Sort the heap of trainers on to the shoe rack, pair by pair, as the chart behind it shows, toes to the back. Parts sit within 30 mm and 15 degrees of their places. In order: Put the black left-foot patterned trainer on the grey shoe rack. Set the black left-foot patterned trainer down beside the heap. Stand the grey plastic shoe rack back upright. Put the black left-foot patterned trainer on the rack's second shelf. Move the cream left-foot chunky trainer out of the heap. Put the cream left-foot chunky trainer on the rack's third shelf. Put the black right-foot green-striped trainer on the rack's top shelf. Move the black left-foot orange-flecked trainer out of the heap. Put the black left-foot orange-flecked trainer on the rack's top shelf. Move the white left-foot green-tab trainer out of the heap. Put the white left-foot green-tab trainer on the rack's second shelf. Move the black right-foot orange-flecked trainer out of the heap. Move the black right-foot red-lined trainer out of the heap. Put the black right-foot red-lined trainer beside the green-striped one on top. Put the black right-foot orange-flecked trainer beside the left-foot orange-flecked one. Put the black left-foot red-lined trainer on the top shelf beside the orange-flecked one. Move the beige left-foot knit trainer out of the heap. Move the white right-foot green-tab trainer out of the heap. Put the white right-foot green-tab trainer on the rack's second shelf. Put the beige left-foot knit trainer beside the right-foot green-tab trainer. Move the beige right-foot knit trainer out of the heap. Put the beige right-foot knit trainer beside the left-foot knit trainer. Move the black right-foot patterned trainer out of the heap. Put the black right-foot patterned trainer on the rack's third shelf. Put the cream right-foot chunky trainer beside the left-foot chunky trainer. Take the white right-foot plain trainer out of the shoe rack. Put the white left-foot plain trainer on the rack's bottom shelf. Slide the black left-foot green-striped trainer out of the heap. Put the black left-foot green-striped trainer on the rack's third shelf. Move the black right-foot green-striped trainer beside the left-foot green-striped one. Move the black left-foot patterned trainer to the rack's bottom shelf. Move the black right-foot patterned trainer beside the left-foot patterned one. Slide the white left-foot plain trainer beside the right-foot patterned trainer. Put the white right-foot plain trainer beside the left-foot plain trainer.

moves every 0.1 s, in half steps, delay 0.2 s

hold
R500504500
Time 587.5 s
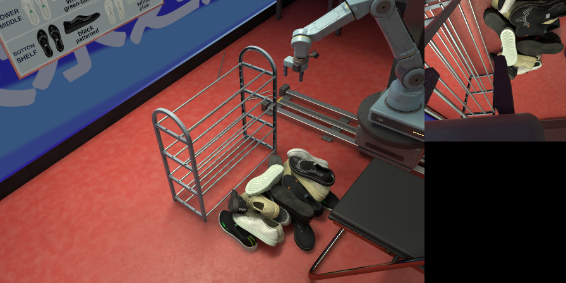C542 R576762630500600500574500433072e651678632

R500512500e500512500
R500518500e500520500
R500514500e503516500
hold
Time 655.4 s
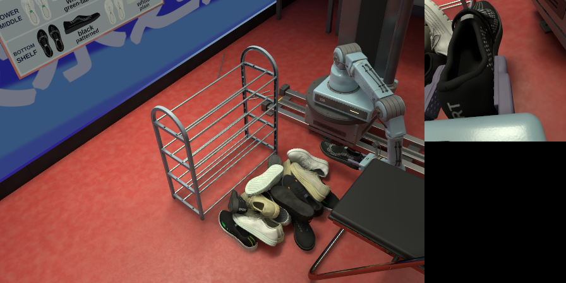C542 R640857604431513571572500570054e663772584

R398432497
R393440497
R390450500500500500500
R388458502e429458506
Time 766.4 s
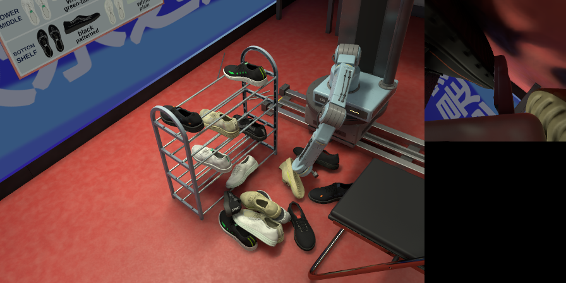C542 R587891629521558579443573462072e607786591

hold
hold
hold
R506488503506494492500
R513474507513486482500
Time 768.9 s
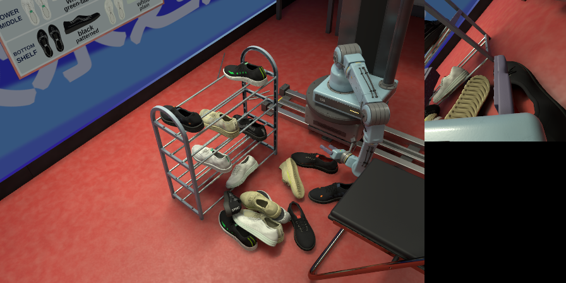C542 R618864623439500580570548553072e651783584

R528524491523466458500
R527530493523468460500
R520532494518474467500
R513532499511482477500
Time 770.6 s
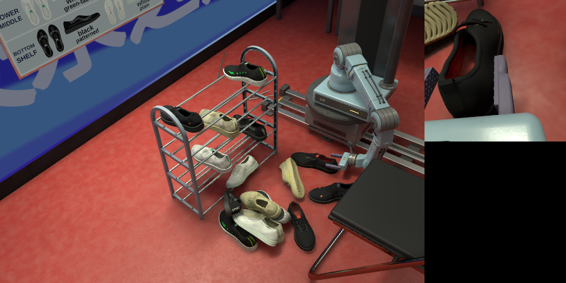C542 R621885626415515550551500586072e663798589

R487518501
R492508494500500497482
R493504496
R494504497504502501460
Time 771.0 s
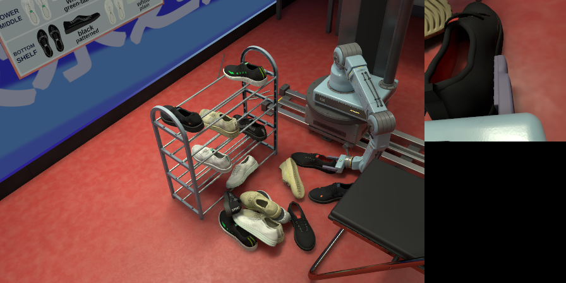C542 R618889627415516550550501586067e662801589

R494504497504502501490
R496502499504500501490
R497484500503500503490
R499464499504502504490e493472490
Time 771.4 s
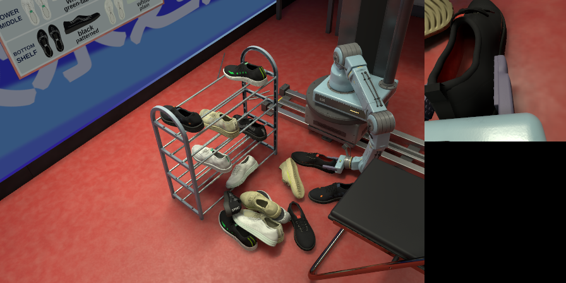C542 R618890626415517550551501586059e661800589

R501444499506502506490
R504434499
R506436497503500506500
R506448497
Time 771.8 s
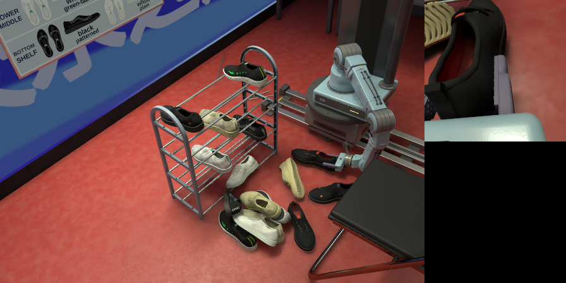C542 R618881626415515550551500586057e661791586

R501470499
R500490500
hold
hold
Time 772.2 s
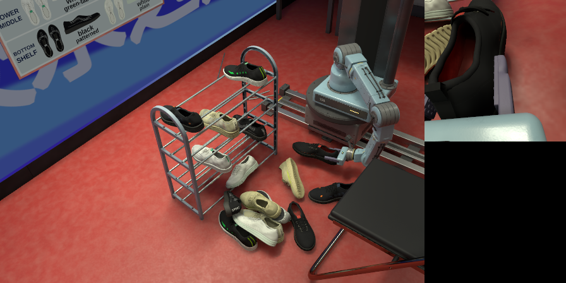C542 R618872625415513551551500586057e662785585

R484482493500498500500
R467462485500498497500
R449438472497496492500
R439424462496494487500
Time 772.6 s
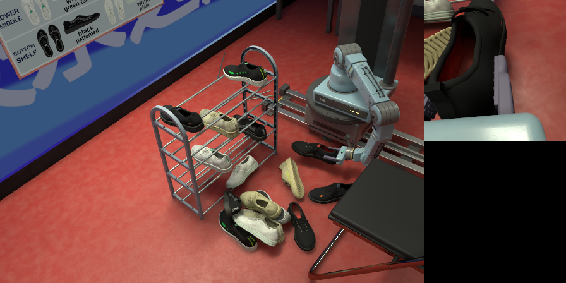C542 R615869624414515550550499587057e660781584

R435414452494492486500
R433412448494492483500e445378504
R429412449494492483500
R428412453494492483500
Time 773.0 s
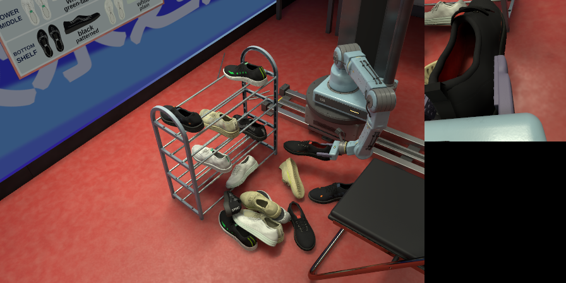C542 R601851614414527544545497589057e650756584

R426412461496492484500
R422412468496492484500
R417414476494494486500
R414414485496494487500
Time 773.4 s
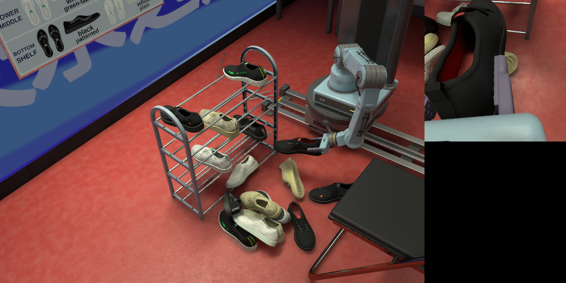C542 R587835606416538538540495592057e641737588

R411418496497494489500
R409424503497496492500
R415442506497498494500
R421466506497498497500
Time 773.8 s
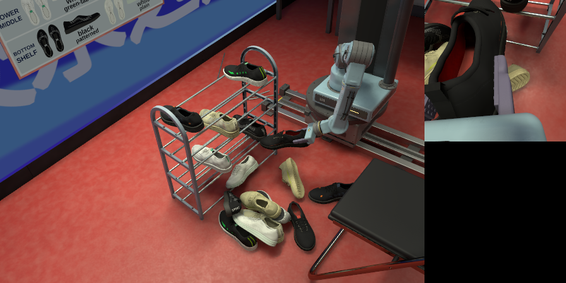C542 R566815604419549533535494594057e626712602

R428496502
R431516496
R431526490501500501500
R429526489
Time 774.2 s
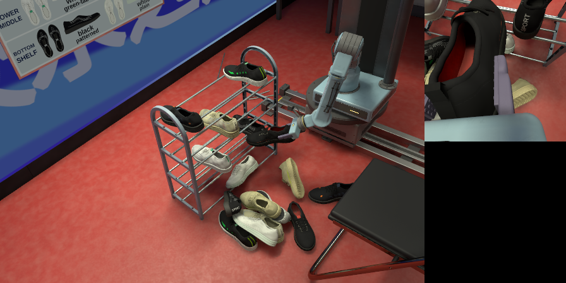C542 R549812604420551532534495594057e617711606

R431526490
R432526492
R429526492e449538503
R432526492e451536504
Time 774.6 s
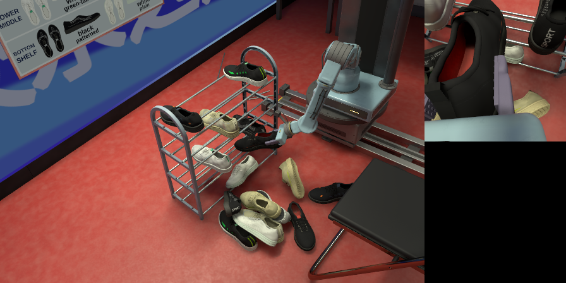C542 R534818603420550532534494594057e607720604

R439524493e459536501
R449518492e470532499
R470510496e483518500
R490502499e497504500
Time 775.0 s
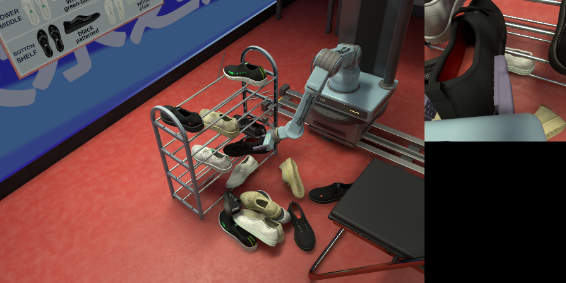C542 R520823601420550532534494594057e598727605

Re503498500
hold
R500498497
R490500490
R480500480
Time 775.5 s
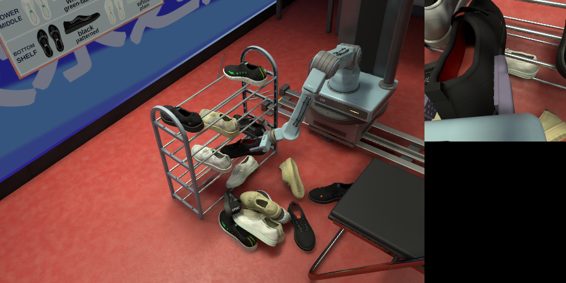C542 R519824601420550532534494594057e597728605

R473498476
R473498473
R473500476
R472500475499498501500
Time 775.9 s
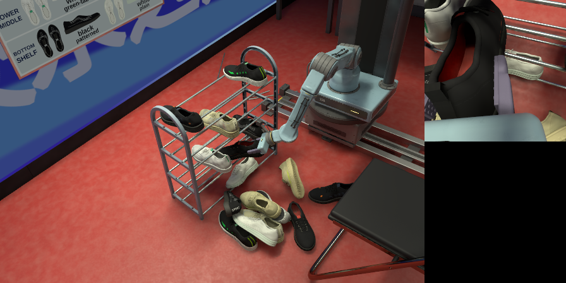C542 R515824597420551532534494594057e594731605

R472498475
R473498473
R474498475
R476498476
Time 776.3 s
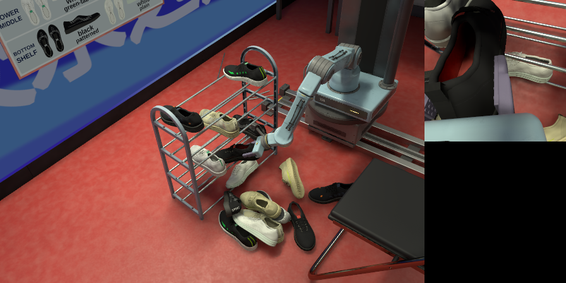C542 R509824592420551533534494594057e591735605

R484500484
hold
R499498499499496501500
hold
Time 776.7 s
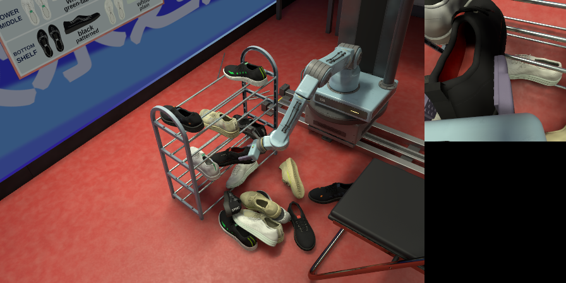C542 R505824588420551532534494594057e590738605

hold
R491498492
R486498483
R483500480
